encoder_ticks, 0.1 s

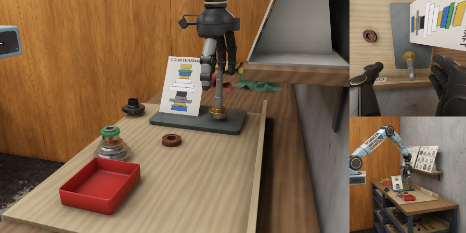R joints -28 46 11 87 -8 46 -52, 681 443 168, 0 4 -100, -6 100 4, 127, tips 0 -77 177, 30 73 178, 0 73 179, -30 73 178. Torso joints 649. Camera 960 -362 373, -42 83 -37, 90 45 -2
1731,2574,2169,3038,1952,2573,1451,127,0,-77,177,30,73,178,0,73,179,-30,73,178,649

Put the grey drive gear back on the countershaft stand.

1746,2510,2172,3107,1963,2569,1463,112,0,-71,176,30,63,178,0,63,178,-30,63,178,648
